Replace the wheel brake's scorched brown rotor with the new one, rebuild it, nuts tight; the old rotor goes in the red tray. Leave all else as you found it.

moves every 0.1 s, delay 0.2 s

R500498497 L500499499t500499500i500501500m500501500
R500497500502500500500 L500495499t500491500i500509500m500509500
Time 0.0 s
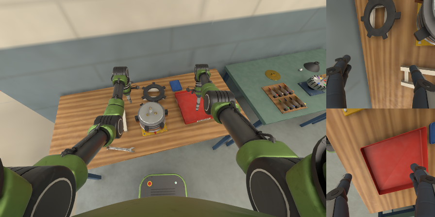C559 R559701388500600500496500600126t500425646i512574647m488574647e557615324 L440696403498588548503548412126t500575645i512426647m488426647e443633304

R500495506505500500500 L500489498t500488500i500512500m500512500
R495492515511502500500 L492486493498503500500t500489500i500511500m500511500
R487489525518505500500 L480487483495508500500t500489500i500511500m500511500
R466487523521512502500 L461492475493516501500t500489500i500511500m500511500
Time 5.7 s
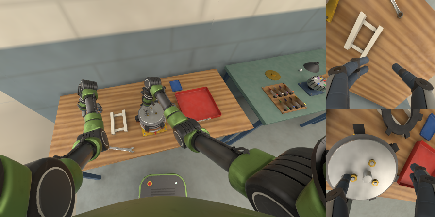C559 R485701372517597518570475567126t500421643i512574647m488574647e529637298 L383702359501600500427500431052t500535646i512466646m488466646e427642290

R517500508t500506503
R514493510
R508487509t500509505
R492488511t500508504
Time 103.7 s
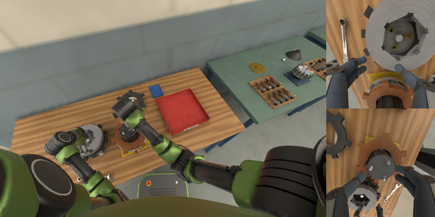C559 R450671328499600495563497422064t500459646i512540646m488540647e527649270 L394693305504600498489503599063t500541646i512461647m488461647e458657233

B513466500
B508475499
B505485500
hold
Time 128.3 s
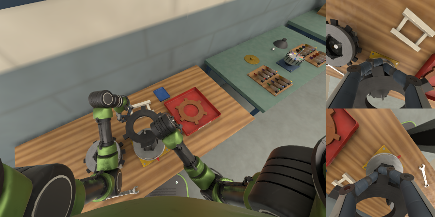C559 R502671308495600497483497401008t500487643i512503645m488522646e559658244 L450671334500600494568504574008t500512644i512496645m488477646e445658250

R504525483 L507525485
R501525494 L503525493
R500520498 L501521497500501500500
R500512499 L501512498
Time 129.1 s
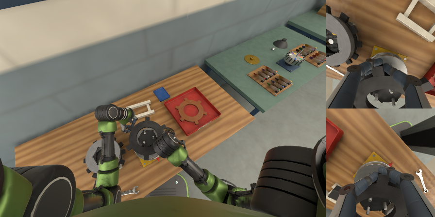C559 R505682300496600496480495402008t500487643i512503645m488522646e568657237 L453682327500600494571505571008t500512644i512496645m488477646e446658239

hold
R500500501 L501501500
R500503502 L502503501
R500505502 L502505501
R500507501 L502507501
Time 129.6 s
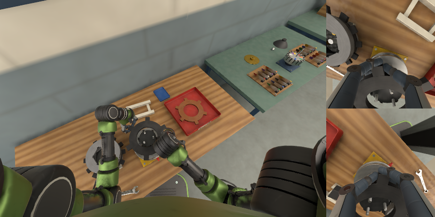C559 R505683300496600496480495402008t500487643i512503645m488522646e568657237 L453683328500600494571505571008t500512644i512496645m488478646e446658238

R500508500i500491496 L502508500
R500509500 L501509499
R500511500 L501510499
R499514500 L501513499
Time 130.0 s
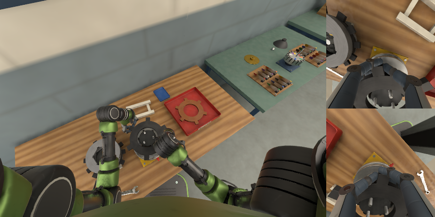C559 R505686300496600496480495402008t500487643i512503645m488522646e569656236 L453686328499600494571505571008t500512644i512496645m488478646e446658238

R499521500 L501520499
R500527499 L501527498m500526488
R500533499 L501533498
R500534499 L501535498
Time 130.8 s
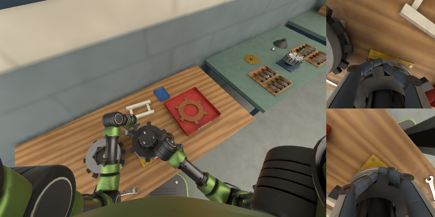C559 R505703300496600496480495402008t500487643i512503645m488522646e572656234 L453703328499600494571505571008t500512644i512496645m488478646e446658234

R499508499 L501508498
Rt500521490i500492497m500473487 Li500509496m500527487
hold
R500499500 L501499499
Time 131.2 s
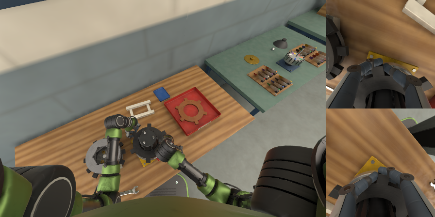C559 R505707300496600496480495402008t500487643i512503645m488522646e572656233 L453707328499600494571505571008t500513644i512496645m488478646e446657233

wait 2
Rt500511496i500496499m500486495 L501498499t500489495i500504498m500514495
R500498499t500500499i500500501m500499500 Lt500499500i500501500m500501500
R501498499t500499500i500501500m500501500 L500497499t500501500i500499500m500499500
R501498498t500498500i500503500m500502500 L500497500t500503500i500497500m500498500
R501498499t500497500i500504500m500503500 L499497500t500503500i500496500m500497500
R501496499t500491500i500514500m500508500 L499496500t500509500i500487500m500493500
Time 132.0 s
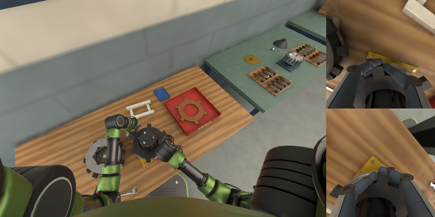C559 R505707300495600496480495402012t500485644i512504646m488524646e573656233 L453707328499600494571505571012t500514644i512495646m488475646e446658233

R501491499t500482501i500531500m500517500 L499493499t500517501i500477500m500482500
R501483498t500481501i500530500m500517500 L499488499t500519501i500470500m500483500
R501470498t500486501i500521500m500510500 L500478499t500514501i500479501m500490500
R499457500i500508500m500501500 L497471501499499499500m500499500
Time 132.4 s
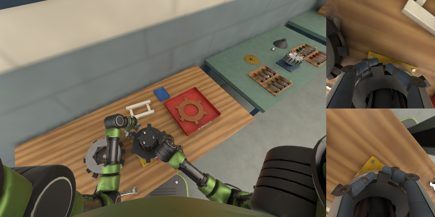C559 R505705300495600496480496402040t500473645i512524646m488535647e573655233 L453706329500600494571505571038t500527645i512479646m488464647e446658234

R494442507501500502500m500496500 L485470511498495496500t500504500m500504500
R487434517502499505500 L469475522496491492500t500502500m500505500
R474439535505498509500t500499500m500497500 L453479534494486487500
R462449551507497513500 L442482541493484484500
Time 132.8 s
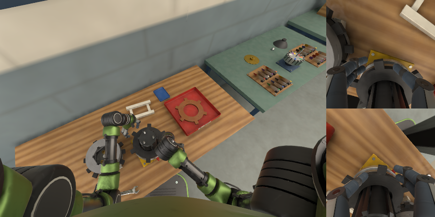C559 R504692302494600497480496402058t500463645i512537646m488539646e569656236 L450698330502600493569504572058t500537645i512463646m488460647e446658239

R453461564508496516500 L437483545494482483500
R449469569509495517500 L438484544495482483500
R452474566508495517500 L444485539496484485500
R458478558508496515500 L454488531497487487500
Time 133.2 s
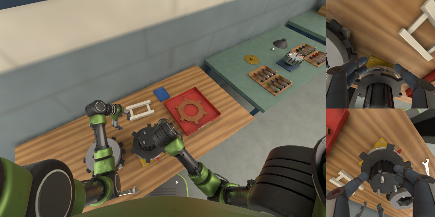C559 R492676317480598503484500401058t500462645i512537646m488538647e555658246 L434692343521597488555499583058t500538645i512463646m488463647e439656258

R469487542506497512500 L468494521498490491500
R480496527504498508500 L481500512
R490501513502499505500 L491503505500497498500
R497502505
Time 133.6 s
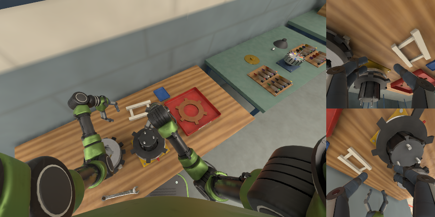C559 R479670335466593509488505401058t500462645i512537646m488537647e548657255 L420689352536593488542495590058t500538645i512463646m488463647e432653268

hold
hold
L501499500
hold
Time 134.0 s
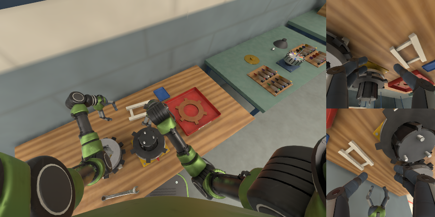C559 R477670337463592509488505401058t500462645i512537646m488537647e547657256 L418690353537592489541494591058t500538645i512463646m488463647e431653268

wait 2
B495504500
B486511499
B474519499
B465526499
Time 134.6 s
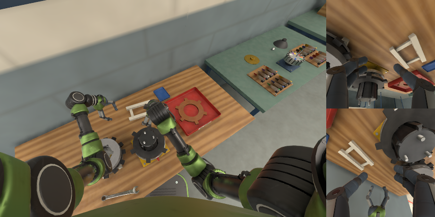C559 R477670337462592509488505401058t500462645i512537646m488537647e545657253 L418690353537592489541495591058t500538645i512463646m488463647e430653266

B457532498
B451537498
B448540498
B447540498
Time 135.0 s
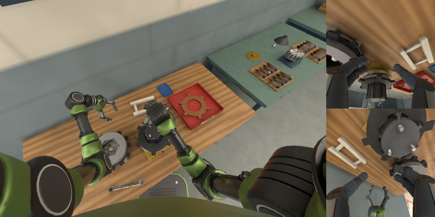C559 R477670337463592509488505401058t500462645i512537646m488537647e547657255 L418690353537592489541494591058t500538645i512463646m488463647e431653268

B449539497
B452536497
B458532498
B465526499
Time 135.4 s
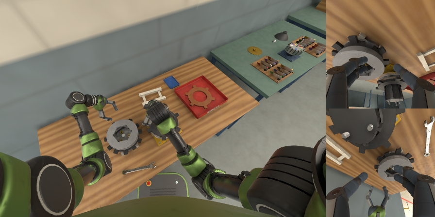C559 R477670338463592509488505401058t500462645i512537646m488537647e548657256 L419690354537592489541494591058t500538645i512463646m488463647e432653269

B474519499
B484512499
hold
hold
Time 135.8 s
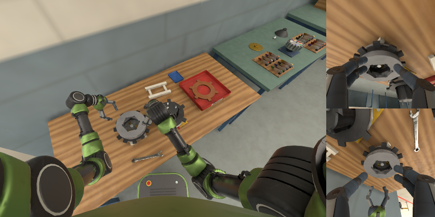C559 R478670338463592510488506401058t500462645i512537646m488537647e548657257 L419690355537592489541494591058t500538645i512463646m488463647e432653270

hold
hold
hold
R499498495501500500500
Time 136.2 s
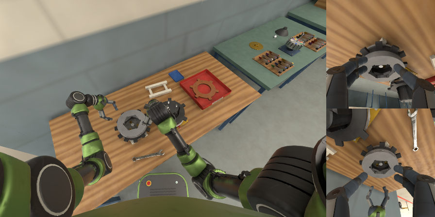C559 R477671337462592509488505401058t500462645i512537646m488537647e546657255 L418690353537592489541495591058t500538645i512463646m488463647e431653268

hold
hold
hold
R502506500 L502501500
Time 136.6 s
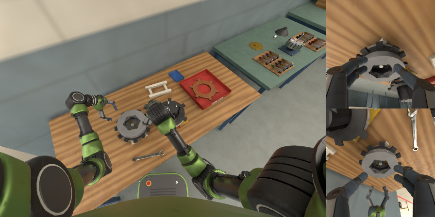C559 R477670337463592510488506401058t500462645i512537646m488537647e548657256 L418690354537592489541494591058t500538645i512463646m488463647e431653269

R501514499 L501502499
R501529498 L501505497
R501542498 L501507497
R502552498 L501510497500499500500
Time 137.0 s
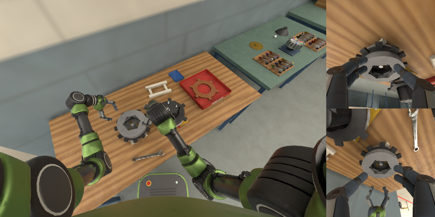C559 R477674337463592510488506401058t500462645i512537646m488537647e548657254 L418691353537592489541494591058t500538645i512463646m488463647e431653268

R502554499 L502511498
R502546499500500501500 L502509498
R501534499 L501506498
R501519498 L501503499
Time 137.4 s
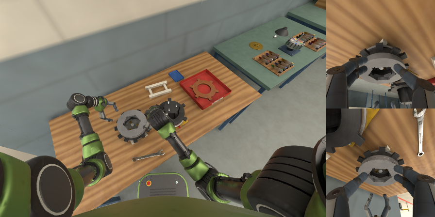C559 R477690337463592510488506401058t500462645i512537646m488537647e552658251 L418694353537592489540494591058t500538645i512463646m488463647e432653267

R501509498
hold
hold
hold
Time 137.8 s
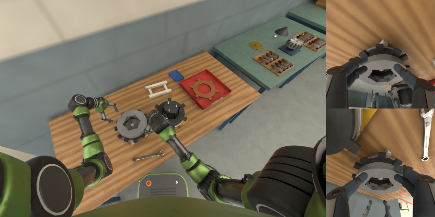C559 R477695337462592510488505401058t500462645i512537646m488537647e553658250 L419695353537592489540494591058t500538645i512463646m488463647e432653267

R501503499 L501503499
R501509499 L501508499
R501518499 L502518499
R500524499 L502524499
R500523500500499500500 L502524499
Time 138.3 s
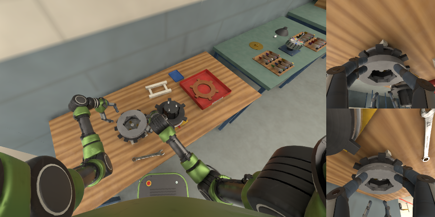C559 R477697337462592510488505401058t500462645i512537646m488537647e553658249 L419697353537592489540494591058t500538645i512463646m488463647e432653267

R500519499 L502520499
R499514500 L503514499
R497510500 L505510498
R493506501 L509506497
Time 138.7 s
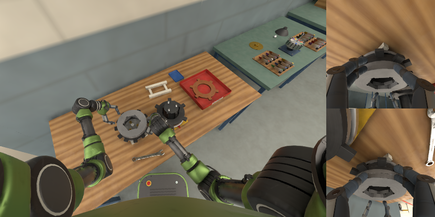C559 R477705337462592509489505401058t500462645i512537646m488537647e553658249 L419705353537592489540495591058t500538645i512463646m488463647e432653267

R489502502 L512503496
R487499503 L515501496
R487497503 L515501496
R490496503 L512501496
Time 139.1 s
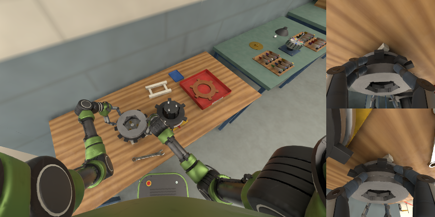C559 R474706338462592509489505401058t500462645i512537646m488537647e551658251 L421706353537592489540494591058t500538645i512463646m488463647e434654265

R490495502 L511500496
R491492502 L511498496
R491489501 L511493496m500503500
R491480501t500497501m500498500 L510485495t500503500
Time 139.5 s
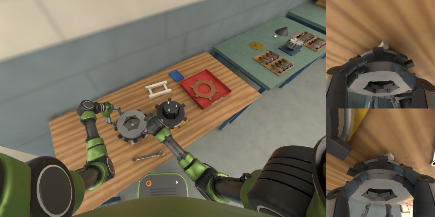C559 R473706338464593509487505401057t500464645i512537646m488539646e550657252 L423706352536593490539495592057t500536645i512463646m488460646e435655264

R491471501m500497500 L510476495t500504501m500505500
R491457501t500496501m500496500 L510463496m500506500
R493446501 L511451496t500504501
R499436503501499503500t500496501m500495500 L518441499499503498500t500504501m500507500
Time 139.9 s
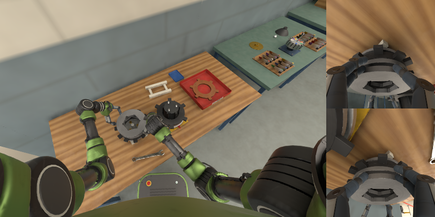C559 R473700338465593509487505401057t500464645i512537646m488539647e550657252 L423700352536593491539494592058t500537645i512463646m488460646e435655264

R508432506501500503500t500496501 L528437503
R525439510501501503500m500495500 L545444510499505498500m500507500
R541451514501502503500 L562455516499506498500t500504500m500507500
R554466516501504502500m500495500 L576470520498508498500m500507500
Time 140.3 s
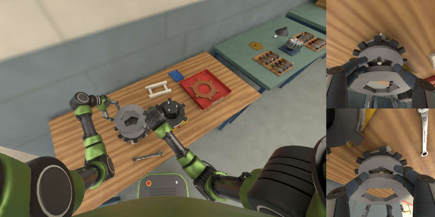C559 R476684339465593510486505401058t500463646i512537646m488538647e549657254 L426684354536593491540494592058t500538646i512463646m488461647e435654267

R561477518501504502500t500496500 L584480523499509498500m500507500
R564484518501505502500 L587487523499509498500
R564488519502505503500m500495499 L588491524499509498500m500507500
R564490519502505503500 L588492524499508498500t500502501
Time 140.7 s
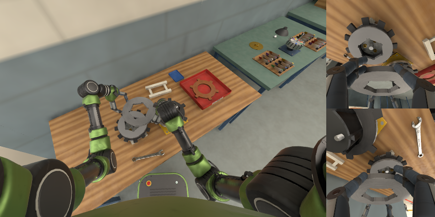C559 R497673345466593512480505402059t500462646i512537646m488538647e552658252 L448674362535593487546495589059t500539645i512463646m488463647e438652274

R564491520502505502500 L588493524499508498500
R564491520502505502500m500495500 L588493523500509498500t500501501
R562492520502505502500 L585495522500509498500
R551501517t500498500 L574503517
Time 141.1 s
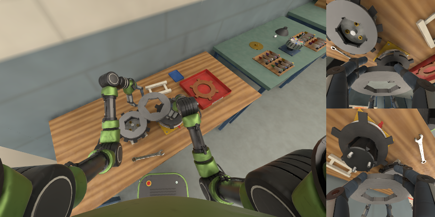C559 R517671349466593514473505404059t500461645i512537646m488537646e554658250 L469672370534593485551495586059t500539646i512463646m488463647e445648283

R537511514502502502500 L559513511499506498500m500506499
R519520509t500499501 L540522504
R505523505 L524526498t500501500
R496522503 L515525495t500501500m500507499
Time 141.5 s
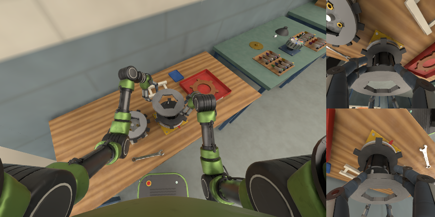C559 R535673354467593516468504405059t500461645i512537646m488537647e555658249 L488673377533593483556495583059t500539646i512463646m488463647e451645289

R492518502 L511521493t500501500
R492511502t500499500 L510513493t500500501m500507499
Lt500500501
Lt500500501
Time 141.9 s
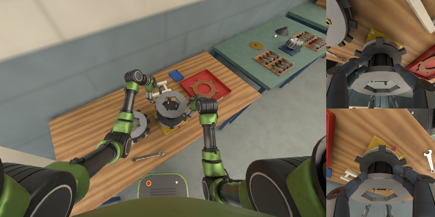C559 R537681354467593516467505406059t500461646i512537646m488537647e556658247 L491681378533593483557495582059t500539646i512463646m488462647e451645288

L509501494t500500499m500508499
Lt500500499
Rt500499500
R491498502501499502500 L509501494498502498500
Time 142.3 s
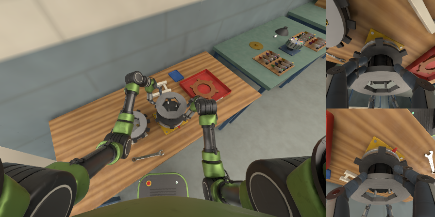C559 R537682354467593516468505406059t500462646i512537646m488538647e555658247 L491682378533593483557495582059t500538645i512463646m488462647e451645288

R491499502499499502500m500494499 L509504494496503498500t500500501m500509499
R490501502498499502500 L509507494
R490504502m500493499 L509509494
R491506502500499502500 L509509493
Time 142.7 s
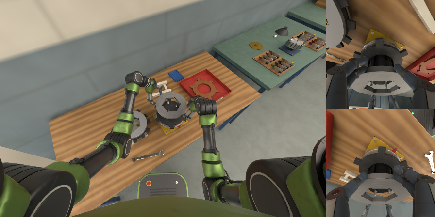C559 R537682354467593515467503406059t500462645i512537646m488538647e555658247 L491683378533592481557496582059t500539645i512463646m488462646e451645289

R491507502 L509510493498502498500t500499501
R491507502 L509510493
R491506502 L509510493m500509499
R492505503m500493500 L509508493
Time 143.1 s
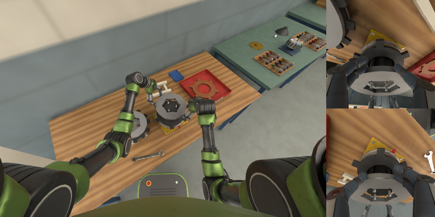C559 R537685354468594513466502406059t500462645i512537646m488538646e555658247 L491686378533592480557497582059t500539646i512463646m488462646e451645289

R492502503
Rt500500501 Lt500499500
Rm500492500 Lm500510499
hold
